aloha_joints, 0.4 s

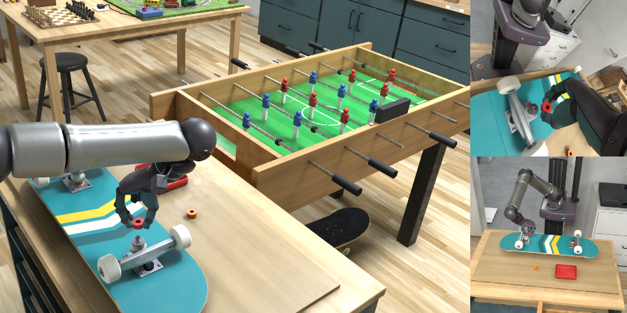R joints 45 49 47 65 -7 105 -131, 508 -121 134, 0 0 -100, -64 77 0, 18, tips 15 30 124, 24 61 125, 7 64 125, -10 43 56, -22 42 51. Torso joints 579. Camera 196 -854 774, 51 69 -52, 82 -57 6
[0.780, 0.851, 0.825, 1.129, -0.115, 1.829, -2.288, 0.18, 0.015, 0.030, 0.124, 0.024, 0.061, 0.125, 0.007, 0.064, 0.125, -0.010, 0.043, 0.056, -0.022, 0.042, 0.051, 0.579]

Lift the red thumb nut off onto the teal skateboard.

[0.832, 0.737, 0.760, 1.377, 0.161, 1.297, -1.773, 0.03, 0.016, 0.041, 0.121, 0.023, 0.057, 0.124, 0.007, 0.058, 0.123, -0.011, 0.043, 0.056, -0.021, 0.041, 0.052, 0.579]
